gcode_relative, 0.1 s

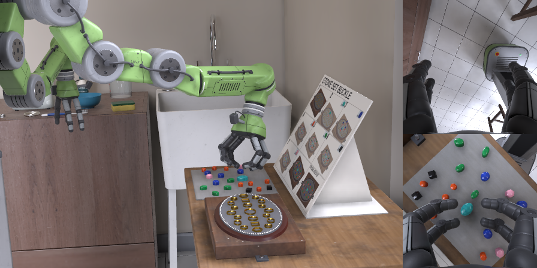R 540 -221 35, -39 -17 -91, -39 92 0, 34, tips 18 -25 130, 18 25 130, -18 25 130, -18 -25 130. L 277 427 86, 0 0 -100, 0 -100 0, 126, tips 18 74 147, 18 -74 147, -18 -74 147, -18 74 147. Base. Camera -367 -1688 541, 46 86 -23, 87 -48 -4

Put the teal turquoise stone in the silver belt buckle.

T1 G91 G1 X-5.3 Y-4.1 Z-0.3 A0.0 B0.0 C-0.4 S33.8
